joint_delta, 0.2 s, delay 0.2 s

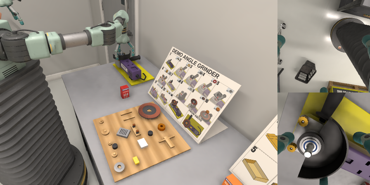R joints 85 43 -83 57 -131 110 -68, 610 -406 117, 0 0 -100, -69 -72 0, 116, tips 0 -66 147, 57 33 147, -57 33 147. L joints 115 49 -83 116 -112 133 -67, 392 227 337, 0 0 -100, 0 -100 0, 142, tips 0 82 147, 71 -41 147, -71 -41 147. Torso joints 400. Base. Camera -439 -868 663, 75 25 -61, 31 -95 0

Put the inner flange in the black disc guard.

R545501481500501540479501i500500500m500500500 B500500500
